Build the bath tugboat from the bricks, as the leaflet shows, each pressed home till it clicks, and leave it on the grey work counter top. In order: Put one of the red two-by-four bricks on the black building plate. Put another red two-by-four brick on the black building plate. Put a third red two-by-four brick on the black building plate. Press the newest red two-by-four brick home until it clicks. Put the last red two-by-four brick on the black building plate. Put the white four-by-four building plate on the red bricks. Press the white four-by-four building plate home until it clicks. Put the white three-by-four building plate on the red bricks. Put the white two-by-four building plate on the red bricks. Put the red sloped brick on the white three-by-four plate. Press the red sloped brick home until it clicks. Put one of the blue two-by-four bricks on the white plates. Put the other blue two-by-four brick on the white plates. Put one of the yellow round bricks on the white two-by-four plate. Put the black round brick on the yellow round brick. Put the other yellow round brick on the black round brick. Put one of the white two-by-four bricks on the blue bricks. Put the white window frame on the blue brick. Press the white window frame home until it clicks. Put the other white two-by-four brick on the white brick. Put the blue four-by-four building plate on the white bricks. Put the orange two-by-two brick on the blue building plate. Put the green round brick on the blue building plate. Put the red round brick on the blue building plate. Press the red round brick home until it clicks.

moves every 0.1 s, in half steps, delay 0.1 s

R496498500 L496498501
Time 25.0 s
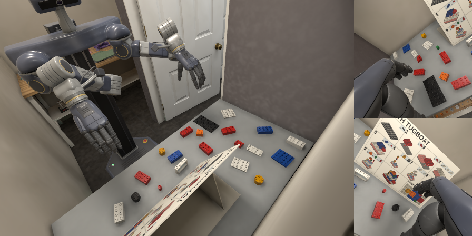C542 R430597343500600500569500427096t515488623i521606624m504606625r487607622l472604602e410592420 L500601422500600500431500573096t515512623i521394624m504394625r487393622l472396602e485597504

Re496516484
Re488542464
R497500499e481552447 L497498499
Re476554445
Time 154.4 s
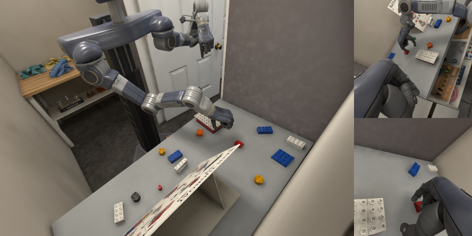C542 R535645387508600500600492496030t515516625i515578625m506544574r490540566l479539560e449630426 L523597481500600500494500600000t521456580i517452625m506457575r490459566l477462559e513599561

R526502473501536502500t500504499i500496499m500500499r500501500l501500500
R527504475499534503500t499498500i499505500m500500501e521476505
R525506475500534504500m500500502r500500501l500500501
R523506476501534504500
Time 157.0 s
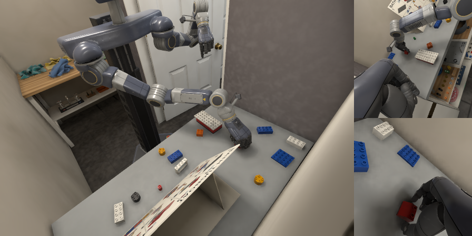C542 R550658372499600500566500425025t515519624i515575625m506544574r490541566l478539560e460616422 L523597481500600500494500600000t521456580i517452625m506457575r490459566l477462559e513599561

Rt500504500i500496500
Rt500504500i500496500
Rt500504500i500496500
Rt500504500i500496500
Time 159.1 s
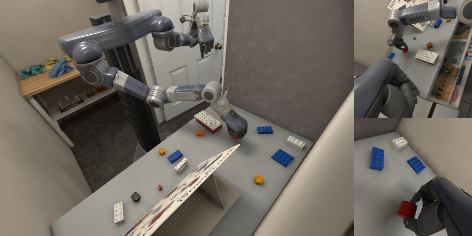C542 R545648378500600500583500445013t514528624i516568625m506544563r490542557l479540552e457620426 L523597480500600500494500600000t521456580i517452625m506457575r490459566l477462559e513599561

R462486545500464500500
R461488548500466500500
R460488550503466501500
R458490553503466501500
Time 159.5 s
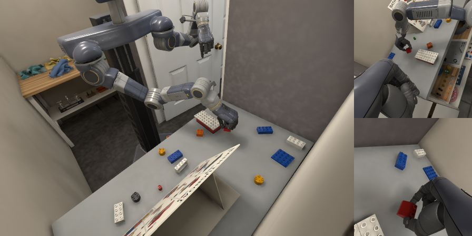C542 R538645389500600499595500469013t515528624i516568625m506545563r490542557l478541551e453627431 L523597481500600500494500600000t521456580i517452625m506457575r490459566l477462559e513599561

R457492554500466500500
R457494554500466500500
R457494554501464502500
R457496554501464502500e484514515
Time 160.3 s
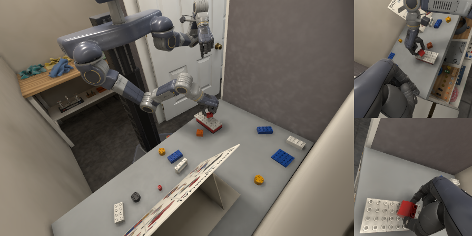C542 R520643412500600499597500522013t515528624i516568625m506545563r490542557l478541551e443636437 L523597481500600500494500600000t521456580i517452625m506457575r490459566l477462559e513599561

R471504535501466502500
R475504529501466502500
R479508523500466500500
R484510519500470500500
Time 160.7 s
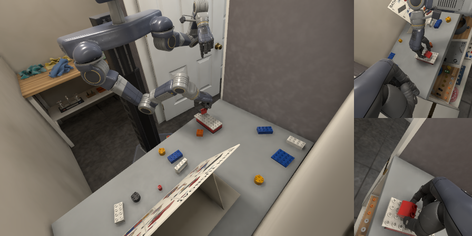C542 R514644421500600499588501547013t515528624i516568625m506545563r490542557l478541551e441638437 L523597480500600500494500600000t521456580i517452625m506457575r490459566l477462559e513599561

R489506511502482499500
hold
hold
hold
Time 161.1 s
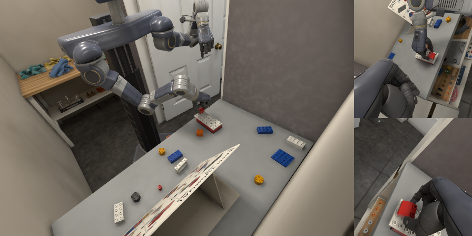C542 R512645423500600500580500560013t515528624i516568625m506545563r490542557l478541551e440638436 L523597480500600500494500600000t521456580i517452625m506457575r490459566l477462559e513599561

hold
R495508498500504500500
R494516496497508499500
R494514496
R496510500500502500500
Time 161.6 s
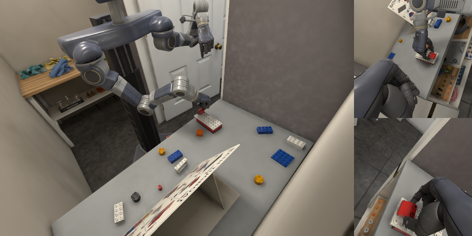C542 R512647423501600499582500557013t515528624i516568625m506545563r490542557l478541551e439639436 L523597480500600500494500600000t521456580i517452625m506457575r490459566l477462559e513599561

hold
R498502501
hold
hold
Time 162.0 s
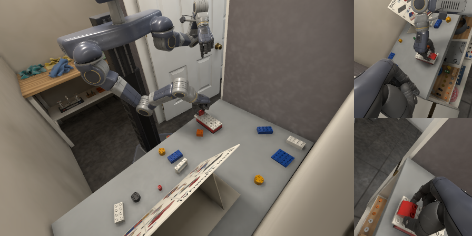C542 R512648423500600499583500556013t515528624i516568625m506545563r490542557l478541551e438640436 L523597480500600500494500600000t521456580i517452625m506457575r490459566l477462559e513599561

R498498501t506538483r500501499l500501500
R498496501
R498496501501498497500
hold
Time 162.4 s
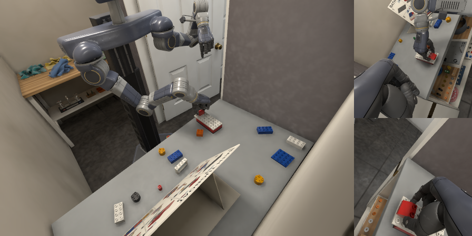C542 R512648423501600499582500557013t516528624i516568625m506545563r490543556l478542551e438640436 L523597480500600500494500600000t521456580i517452625m506457575r490459566l477462559e513599561

R497504499
R497510499
R496514500
R496520500
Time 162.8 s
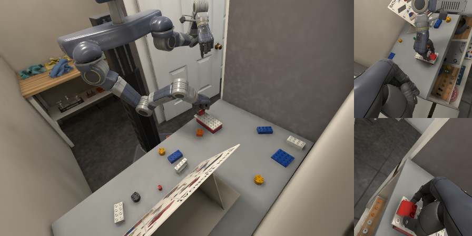C542 R512649423502600500582499557013t516528624i516568625m506545563r490543556l478542551e437640436 L523597481500600500494500600000t521456580i517452625m506457575r490459566l477462559e513599561

R497526499
R497532499t504538483
R497532499
hold
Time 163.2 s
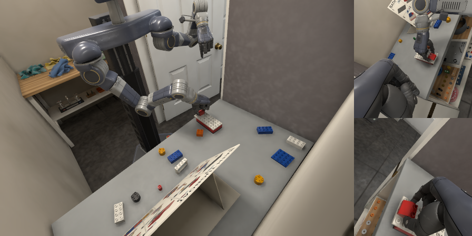C542 R512649423503600500582497557013t515528624i516567625m506545563r490543556l478542551e437641436 L522597481501600499494501600000t521456580i517452625m506457575r490459566l477462559e513599561

hold
R497514499e497500508
R497502499e505496507
R495500498
R495496498499498498500
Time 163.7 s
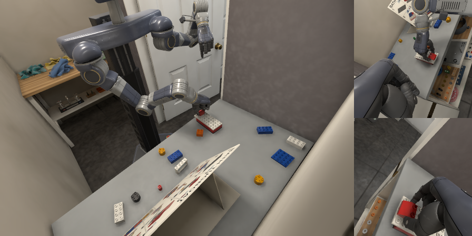C542 R512649423502600500582499557013t515528624i516567625m506545563r490543556l478542551e437640437 L523597481500600500494500600000t521456580i517452625m506457575r490459566l477462559e513599561

hold
R494498500499498498500
R496502500497498499500
R497508499
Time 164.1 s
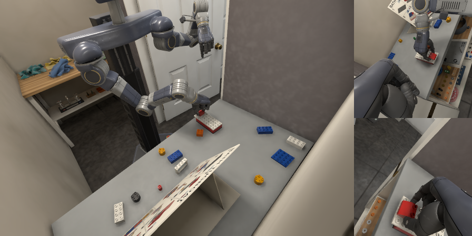C542 R512649422503600499581498558013t515528624i516567625m506545563r490543556l478542551e437640436 L523597480500600500494500600000t521456580i517452625m506457575r490459566l477462559e513599561

R498514501
R497520499
R497524499
R497528499
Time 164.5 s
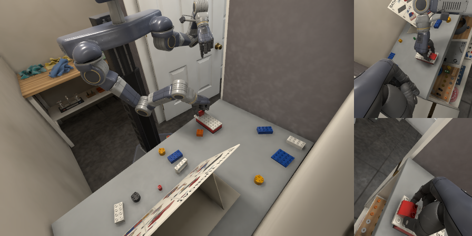C542 R512650422504600498581498559013t515528624i516567625m506545563r490543556l478542551e436641436 L523597481500600500494500600000t521456580i517452625m506457575r490459566l477462559e513599561

R497534499
R497540499
R497542499
hold
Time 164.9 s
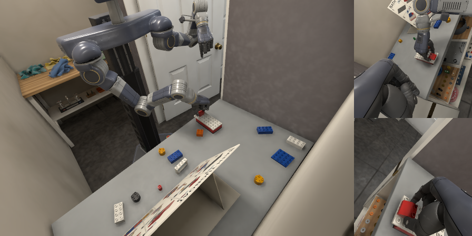C542 R512650422504600498581498558013t515528624i516567625m506545563r490543556l478542551e436641436 L522597481501600499494501600000t521456580i517452625m506457575r490459566l477462559e513599561

hold
R497520499
R497502499t503530489i504471489
R497498499t501510497i501489497
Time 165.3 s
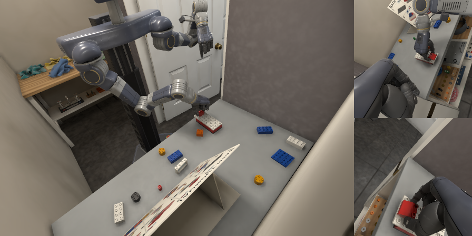C542 R512650423503600497581499558013t514528624i516568625m506545563r490543556l478542551e436641436 L523597481501600499494501600000t521456580i517452625m506457575r490459566l477462559e513599561

Rt500499500i500501500
Rt500498500i500502500
R496498500t500497500i500503500
Rt500497500i500503500
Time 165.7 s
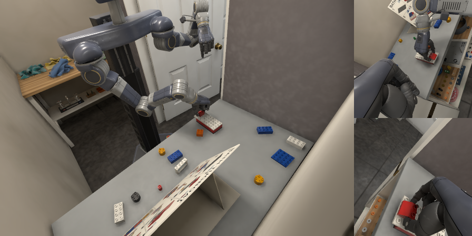C542 R512650422503600498581499559017t514526624i515570625m506545563r490543556l478542551e437641436 L523597480500600500494500600000t521456580i517452625m506457575r490459566l477462559e514599561

Rt500494500i500506500m500499505r500498503l501498502
Rt501495500i500503500m500498507r500498506l500499503
R498496501t501497500i500501500m500499508r500499504l501498506
R498484501i500499500m500500506r500500502l500500504
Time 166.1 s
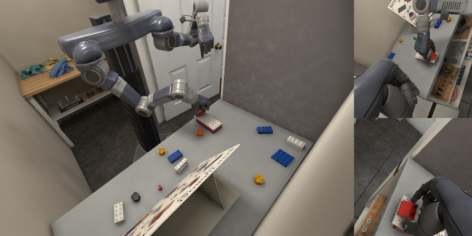C542 R512650422503600498581499559024t515520624i515575625m506543568r490541560l478540554e437641436 L523597480500600500494500600000t521456580i517452625m506457575r490459566l477462559e513599561

R498474501m500501504r500500502l500500502
R497480499l500500502
Rm500500501r500500502
Rm500500501r500500502
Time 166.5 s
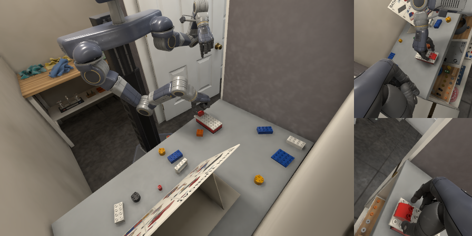C542 R512646422503600498581499559025t515519624i515574625m506544573r490541562l478540557e438639436 L523597481500600500494500600000t521456580i517452625m506457575r490459566l477462559e513599561

R496500501r500500502l501500501
R496498501r500500502
R498484501
R498474501r500499501l500499501
R497480499r500499501
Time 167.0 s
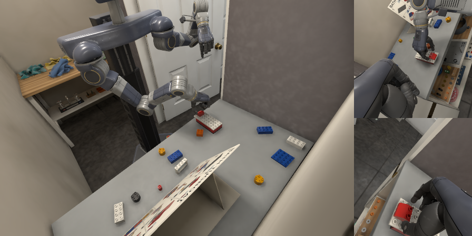C542 R512644422503600498581499559025t515519624i515574625m506544574r490541565l479540559e439639436 L523597480500600500494500600000t521456580i517452625m506457575r490459566l477462559e513599561

hold
hold
hold
Rt504502501i500504500m500500501
Rt528515499i500519499m499499515r500500505l501500501
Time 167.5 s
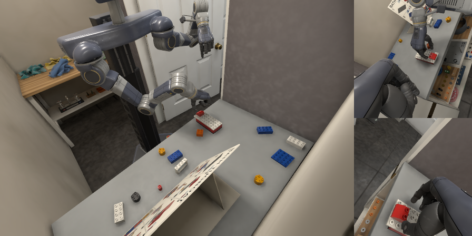C542 R512642422503600498581499559025t515519624i515574625m506544574r490540566l478539560e440638436 L523597480500600500494500600000t521456580i517452625m506457575r490459566l477462559e513599561

Rt548536486i504542492m497529545r498509535l500500514
Rt547555469i509558477m497581544r494551554l492523540
Rt520563457i509546475m499601513r492595530l481565536
Rt494551462i507524482m501575485r493588500l479577512
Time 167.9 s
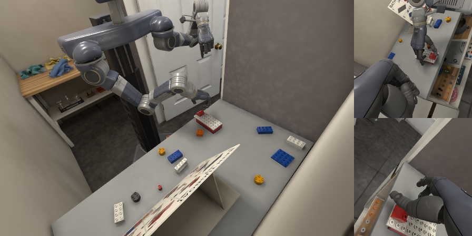C542 R512642422503600498581499559034t570563605i521627612m503596627r485567617l476548591e440638436 L523597480500600500494500600000t521456580i517452625m506457575r490459566l477462559e513599561

Rt484531477i504509491r499549482l487557488
Rt492510492i501500501m500507495r501514490l497521487
Rt497495505i494478518m499479513r502494504l501504496
Rt494479513i491445529m499431515r503456516l503480511
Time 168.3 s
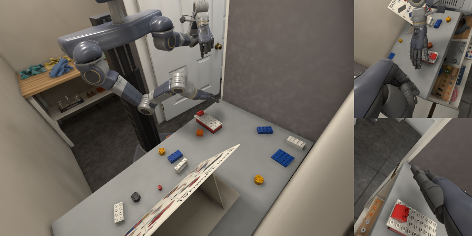C542 R512642422503600498581499559023t559601576i524636605m504643612r483637606l459617591e440638436 L523597480500600500494500600000t521456580i517452625m506457575r490459566l477462559e513599561

Rt483465513i492420522m501404481r506414496l512440508
Rt472456502i498431507m503425454r506417459l517425479
Rt471461493i501458497m502467455r504452447l514447461
Rt481476494i501486497l509482466
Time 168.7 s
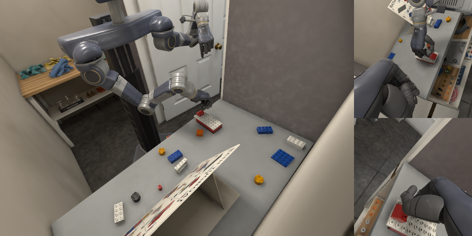C542 R512642422503600498581499559000t537563586i517557627m505546587r489544588l472545587e440638436 L523597480500600500494500600000t521456580i517452625m506457575r490459566l477462559e513599561

Rt491490497i500496499m500499493l503498486
Rt497498498r500500497l501499494
R497500497506500493500t498498499m500500499l500500496
R494502491515500483500i500498499e484510504
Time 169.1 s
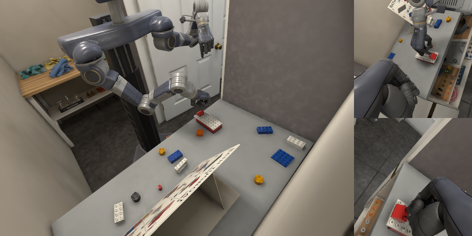C542 R512642422505600500581496559000t523545581i517549625m506543574r490540566l478538561e440638436 L523597481500600500494500600000t521456580i517452625m506457575r490459566l477462559e513599561

R492504486522500479500t499499499
R492502486523498476500t499500499
R493502488516500481500i500499500
R496502495507500491500i500500501
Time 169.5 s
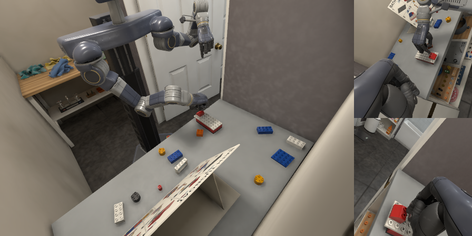C542 R512643420519597514579476557000t522544580i517548624m506543574r490540566l478539560e436641436 L523597480500600500494500600000t521456580i517452625m506457575r490459566l477462559e513599561

R498506501
R496512501
R496512500
R495506498
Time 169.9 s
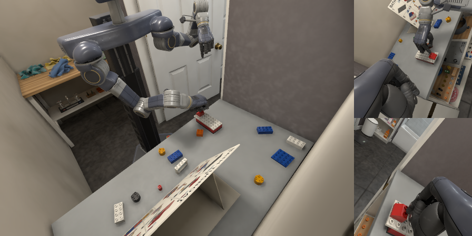C542 R511645420521596515578474557000t521544580i518547624m506543574r490540566l478539560e434642436 L523597481500600500494500600000t521456580i517452625m506457575r490459566l477462559e513599561

R496504500
R496508500
R498512501
R498516501
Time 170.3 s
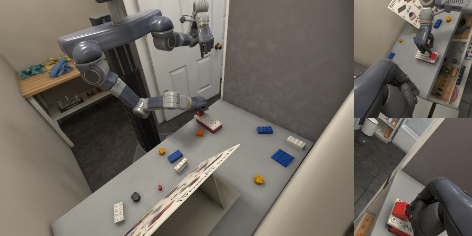C542 R511646420522596515578473557000t521544580i518547624m506543574r490540566l478539560e432643436 L523597481500600500494500600000t521456580i517452625m506457575r490459566l477462559e513599561

R496520500i499502501
R496524500
R496526500i499503501
hold
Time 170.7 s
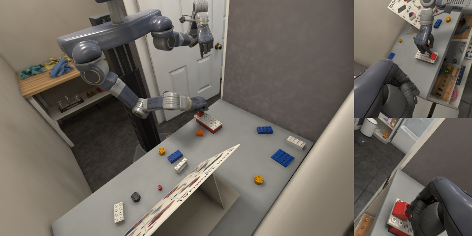C542 R511646420523596516578472557000t521544580i518546624m506543574r490540566l478539560e432644436 L523597481501600500494500600000t521456580i517452625m506457575r490459566l477462559e513599561

R497520499
R497510499i499504501
R497498499
R497482499i499504501
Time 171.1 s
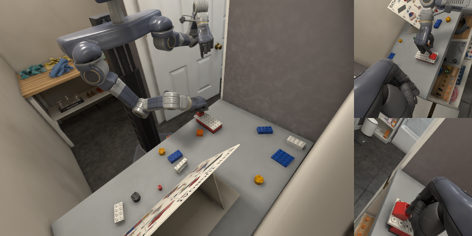C542 R511646420522596515578473557000t521544580i517546624m506543574r490540566l478539560e432643436 L523597481500600500494500600000t521456580i517452625m506457575r490459566l477462559e513599561

R497476499i499505502
R496484501i499503501
Ri500501500
R496498501i500498499
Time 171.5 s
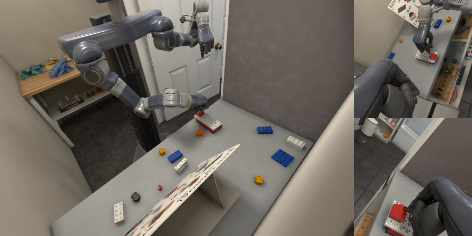C542 R511643420522596515578474557000t521544580i517550625m506543574r490540566l478539560e434642435 L523597480500600500494500600000t521456580i517452625m506457575r490459566l477462559e513599561

hold
R497496499i500498500
R498492501i500498500
R498490501
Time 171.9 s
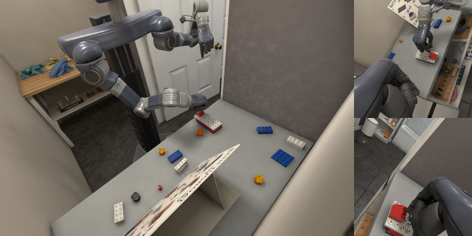C542 R511642420521596515578474557000t521544580i517547624m506543574r490540566l478539560e434642435 L523597480500600500494500600000t521456580i517452625m506457575r490459566l477462559e513599561

Ri500501500
hold
Ri500502501
hold
Rt500500502i499505501
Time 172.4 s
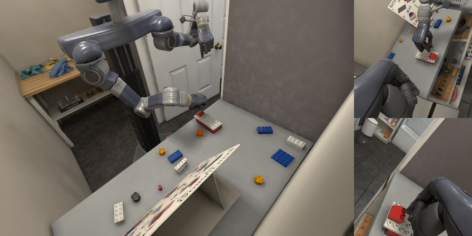C542 R511641420521596515578474557000t521544580i518546624m506543574r490540566l478539560e435642435 L523597480500600500494500600000t521456580i517452625m506457575r490459566l477462559e513599561

Rt499498517i499518504m500501511
Rt497482538i499536505m499514535
Rt495454541i502549501m499537547
Rt495450525i506540498m501557536l501500500
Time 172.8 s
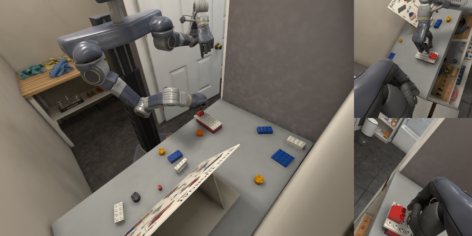C542 R511641420521596515578474557000t520541599i517562628m506545590r490540566l478539560e435642435 L523597480500600500494500600000t521456580i517452625m506457575r490459566l477462559e513599561

Rt497462505i506525496m501548515
Rt499483497i505512497
Ri502505498m500510499
hold
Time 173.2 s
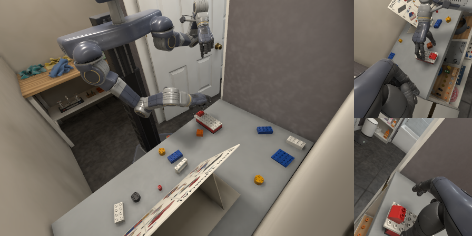C542 R511641420521596515578474557096t515491624i523603625m506602626r490540566l478539560e435642435 L523597480500600500494500600000t521456580i517452625m506457575r490459566l477462559e513599561

hold
R481488473498500505500t500507501i500491501m500491500e517490493
R465476445495500509500t500511501m500488500e529482480
R457480429493500509500t500507501i500492501m500489500e526484468
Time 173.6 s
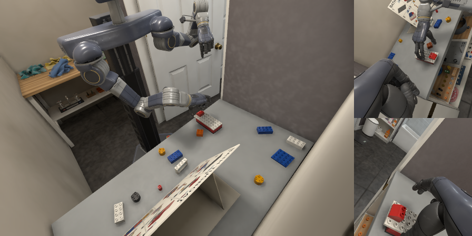C542 R510641418520597515578475557096t515490624i524603625m506604625r490540566l479539560e436641435 L523597481500600500494500600000t521456580i517452625m506457575r490459566l477462559e513599561

R451492420493500509500t500505500i500495500e520488462
R449498419495500509500t500504500l500501499e510494453
R449500419494500507500t500516501i500492501m500494500r500500498l501501498e483506423
R451504418494500507500t500504500i500498500m500498500r500500499l501500500e454516400
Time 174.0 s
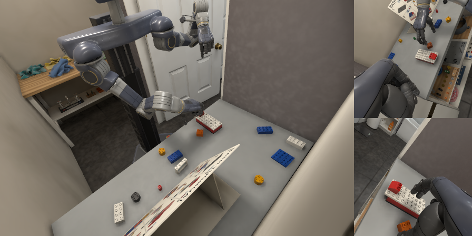C542 R499638401513599510580483558078t515500624i524593625m506593625r490540566l478539560e440638426 L523597480500600500494500600000t521456580i517452625m506457575r490459566l477462559e513599561

R448508417497502508500t500497500i500501500m500501500r500500501e443512400
R448510417496502506500r500500501l500500501e446504412
R449512419494500507500e448498424
R450514421495500509500e454492432
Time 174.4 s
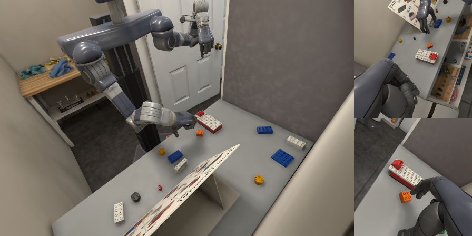C542 R488640382508599506581490558075t515502625i524592626m506592625r490540566l479539560e429641405 L523597480500600500494500600000t521456580i517452625m506457575r490459566l477462559e513599561

R452516422495500509500e460490443
R459522434494500507500e466492457
R468524452494500507500e469494469
R483514474e481496484
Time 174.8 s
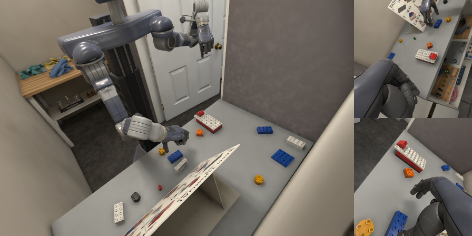C542 R477645365502600502581498558077t515501625i524592626m506592625r490540566l479539560e418639391 L523597480500600500494500600000t521456580i517452625m506457575r490459566l477462559e513599561

R493502492
R498498501498502501500
hold
R498500501500500500500
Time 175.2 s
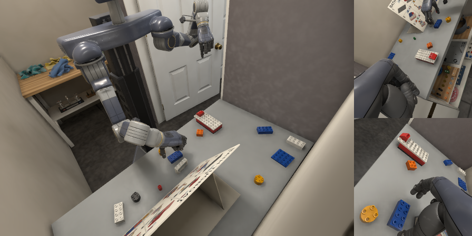C542 R476646363500600500582500558077t515501625i524592626m506592625r490540566l479539560e417639391 L523597480500600500494500600000t521456580i517452625m506457575r490459566l477462559e513599561

R498504501
R501520502
R503538503
R501542502
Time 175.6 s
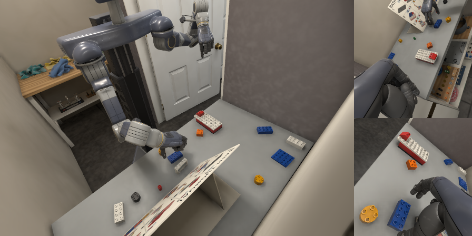C542 R476649363500600500582500558077t515501625i524592626m506592625r490540566l479539560e416640392 L523597480500600500494500600000t521456580i517452625m506457575r490459566l477462559e513599561

R498534501
R498524501
R498516501
R498510501
